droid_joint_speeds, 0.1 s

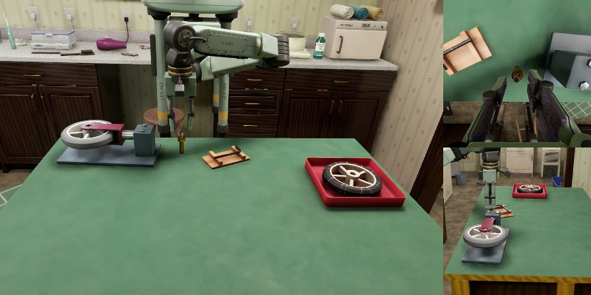R joints -55 108 71 114 65 99 -63, 632 -47 99, 0 0 -100, -2 -100 0, 35. Torso joints 592. Base. Camera 1481 -32 486, -87 11 -48, 10 99 4

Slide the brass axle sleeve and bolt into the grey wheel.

[-0.01, -0.07, 0.11, 0.08, 0.10, -0.09, -0.02, 0.71, -0.001, 0.000, 0.000, 0.00]
